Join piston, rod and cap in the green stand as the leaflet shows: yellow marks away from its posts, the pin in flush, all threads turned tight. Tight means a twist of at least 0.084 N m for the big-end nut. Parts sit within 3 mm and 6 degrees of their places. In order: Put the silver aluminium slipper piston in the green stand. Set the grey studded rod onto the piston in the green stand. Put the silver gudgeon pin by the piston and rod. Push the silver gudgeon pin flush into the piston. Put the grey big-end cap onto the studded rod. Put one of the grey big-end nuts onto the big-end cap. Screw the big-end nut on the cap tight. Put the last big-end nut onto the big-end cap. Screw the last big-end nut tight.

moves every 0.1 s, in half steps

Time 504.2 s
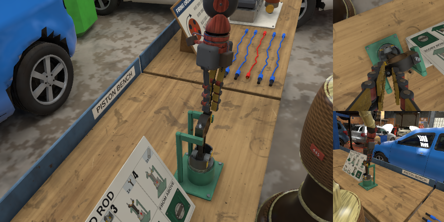C540 R522630413492598482426482435013e612499428

R498496499490604479500
R499498497491608478500
R503498499490608479500
R504498502492608480500
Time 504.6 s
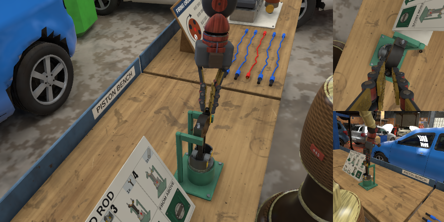C540 R521630412492598481401494509012e612498428

R502498501492608480500
R500498500490608479500
R502498501490608479500
R502498501490608479500
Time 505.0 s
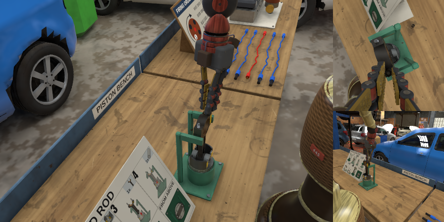C540 R521630413492598482438509578012e611498428

R502496501490608479500
R502496501490608479500
R502496501487608480500
R504496502487608480500
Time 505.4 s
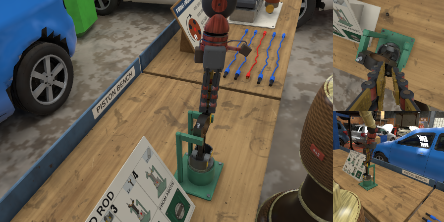C540 R521630413492598482506518598012e611498428

R504496502490608479500
R504496502490608479500
R504496502490608479500
R504496502490608479500
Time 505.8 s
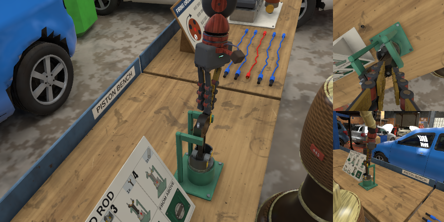C540 R521630413492598481577518561012e611498429

R502496501492608480500
R504496502492608480500
R504496500489608481500
R504496500489608481500
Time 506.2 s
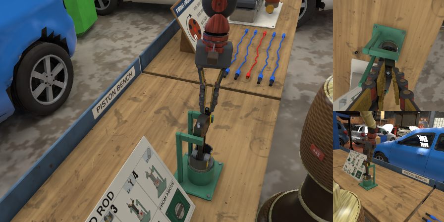C540 R521630413492598481597503475012e611497429

R504496500490608479500
R504498500492606480510
R504498502494592481509
R504498502494572486500
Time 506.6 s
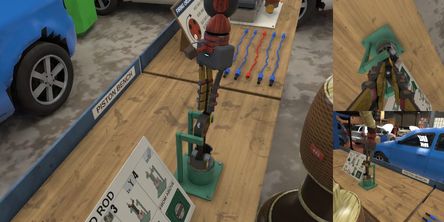C540 R522630413492598482552489415012e611497428

R504498502495542491500
hold
R502496501500502500500
hold
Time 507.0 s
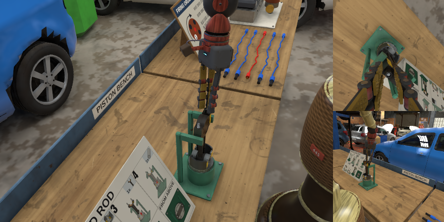C540 R522630413492598481534485407021e611497429

hold
hold
R497496496505452509500
R494496495509406518500
R498496495510388521500
